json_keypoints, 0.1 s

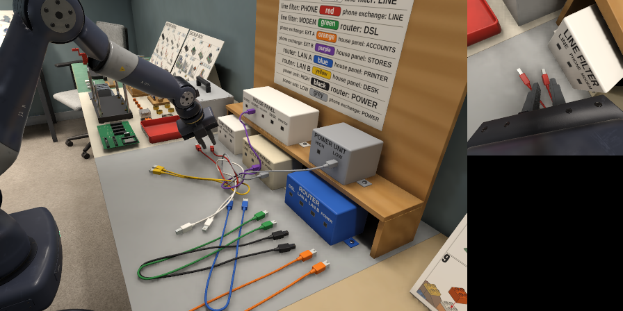R 626 213 37, 43 26 -86, 89 -26 37, 22. Base. Camera 299 -643 486, 39 79 -48, 90 -44 1
{"arm": {"points": [574.2, 181.4, 140.8, 607.5, 218.1, 29.5, 645.3, 207.0, 45.2]}, "base": [0.0, 0.0, 0.000]}

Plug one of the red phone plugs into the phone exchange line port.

{"arm": {"points": [592.9, 177.2, 150.2, 608.5, 219.2, 36.5, 651.1, 207.9, 47.3]}}
